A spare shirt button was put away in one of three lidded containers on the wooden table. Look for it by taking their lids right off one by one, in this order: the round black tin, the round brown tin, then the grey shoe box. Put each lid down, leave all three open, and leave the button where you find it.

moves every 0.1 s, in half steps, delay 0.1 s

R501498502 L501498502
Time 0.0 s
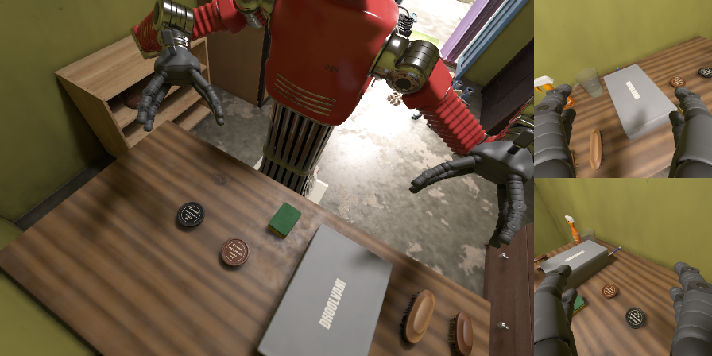C556 R472592345518536408402505483126t518426647i518574647m482574647r482426647e425616456 L600589298434546441443521579126t518574647i518426647m482426647r482574647e680625364

Le494508495
Le481520484
Le471528477
R500496500 Le465530473
Le463530473
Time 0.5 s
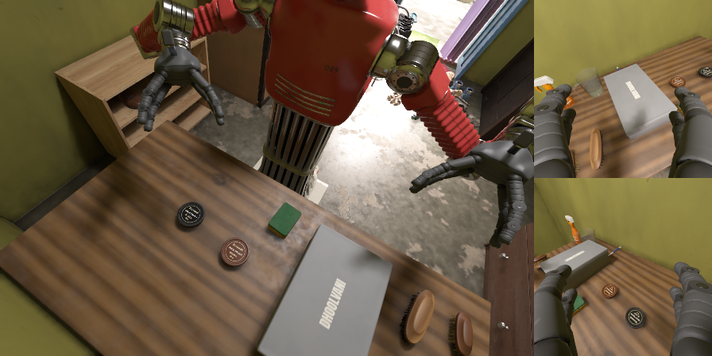C556 R472592345518536408402505483126t518426647i518574647m482574647r482426647e425616456 L600589298434546441443521579126t518574647i518426647m482426647r482574647e677628361

Le463528473
Le460528472
Le459526471
Le456524470
Le453524470
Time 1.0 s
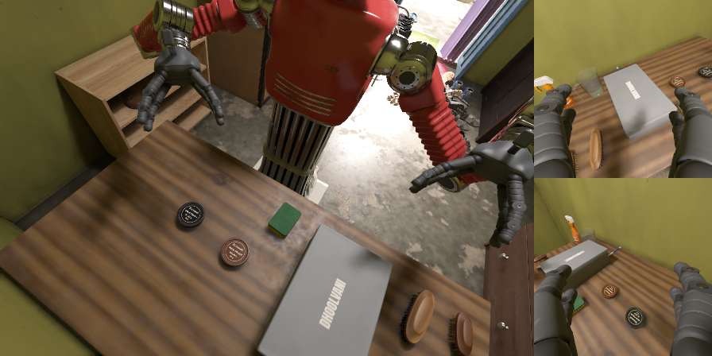C556 R472592345518536408402505483126t518426647i518574647m482574647r482426647e425616456 L600589298434546441443521580126t518574647i518426647m482426647r482574647e667635354

Le454520472
R500500500t500503500i500497500m500497500r500503500 L496498501t500497500i500503500m500503500r500497500e466512478
R500502500t500506500i500494500m500494500r500506500 L486500501502500499500t500493500i500507500m500507500r500493500e493500490
R500506500t500509500i500491500m500491500r500509500 L469504498505500496500t500490500i500510500m500510500r500490500e520482500
R500510500498498501500t500510500i500490500m500490500r500510500 L448510496505500494500t500490500i500510500m500510500r500490500e531466495
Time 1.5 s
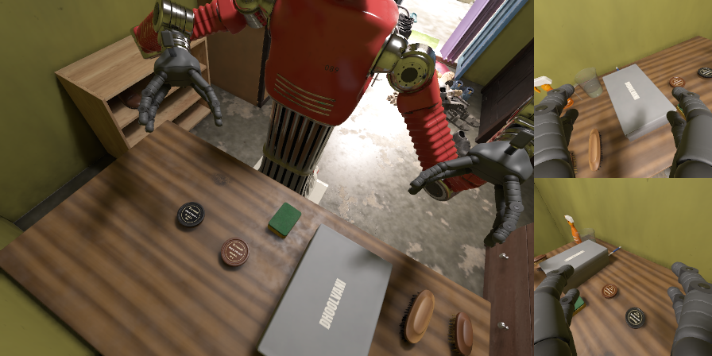C556 R472592345518536408402505483122t518431647i518569647m482569647r482431647e425617456 L598589297434546441443521580122t518569647i518431647m482431647r482569647e658639348

R498518497498496501500t500509500i500491500m500491500r500509500 L428514496508500491500t500491500i500510500m500510500r500490500e522458476
R496526495500496500500t500500501i500496501m500496501r500504501 L405520496511502492500t500493500i500504500m500504500r500496500e500454453
R495530494499496498500t500509502i500483502m500483502r500517502 L398518493513502490500i500504500m500504500r500496500e490446440
R497534492497494500500t500496499i500499499m500499499r500501499 L398520493511502492500t500500501i500510501m500510501r500490501e475448436
R495538494498494501500t500500499i500500499m500500499r500500499 L404518494510500490500t500505500i500501500m500501500r500499500e456458433
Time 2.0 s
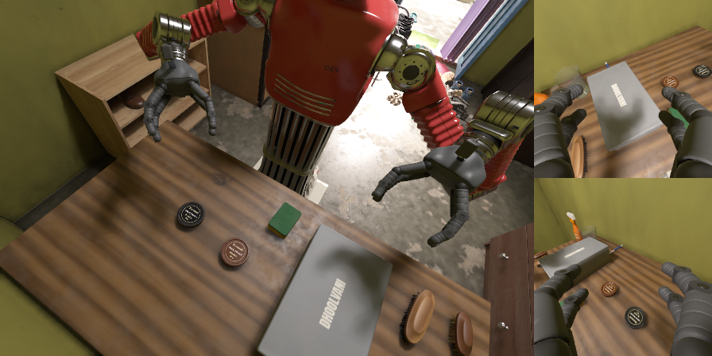C556 R471599343521535409402505479096t518442648i518554648m482554648r482446648e426619459 L576594296438557446445518582099t518557647i518442647m482442647r482558647e661627340

R494544492498494501500t500499498i500504498m500504498r500496498 L402520495510500490500t500501500i500500499m500500499r500500499e433470430
R494544492497494500500t500511500i500486500m500486500r500514500 L404518494511502492500t500497500i500503500m500503500r500497500e420482435
R496548491497492500500t500503500i500502500m500502500r500499500 L400520496513502490500t500485500i500520500m500520500r500481500e403490440
R494550489497492500500i500504500m500504500r500496500 L394522501513502490500t500498499i500498500m500498500r500502500e405480446
R494554489497492500500 L392526505513502490500t500502499e407478455
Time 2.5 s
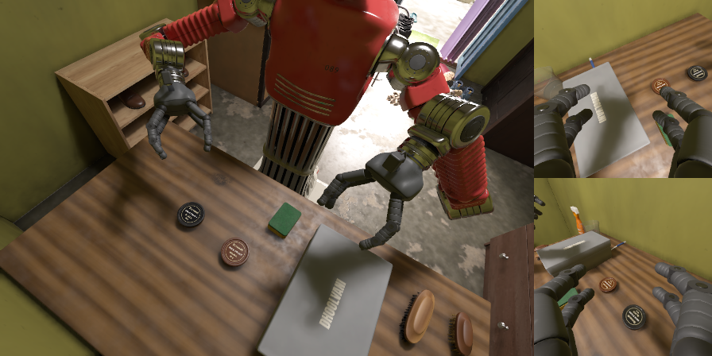C556 R470611341526533409404504473090t518445647i518551648m482551648r482449647e428623465 L550601295444568453447515584081t518551647i518454647m482454647r482546647e643620323

R494554489497492500500i500504499m500504499 L392530508513502490500i500488499m500488499e411474461
R494554489497492502500 L391532514513502488500r500505499e403480467
R493554488497492502500 L393534517513500488500e402482475
R494556489497492500500 L395536523513500490500e407480482
R494554489497492500500 L399538525513502490500
